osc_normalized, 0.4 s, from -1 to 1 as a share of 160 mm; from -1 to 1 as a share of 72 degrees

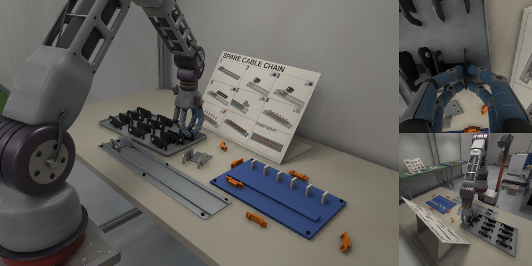R 848 172 878, 0 -1 -100, 99 -11 0, 7, tips 18 -11 147, 18 11 147, -18 11 147, -18 -11 147. Base. Camera 154 -574 1341, 64 64 -42, 71 -70 3

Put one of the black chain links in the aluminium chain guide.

[0.005, -0.004, 0.009, 0.000, 0.000, 0.000, 1.00, 0.000, 0.068, -0.031, 0.000, -0.095, -0.049, 0.000, -0.098, -0.046, 0.000, 0.094, -0.047, 0.000, 0.000, 0.000]
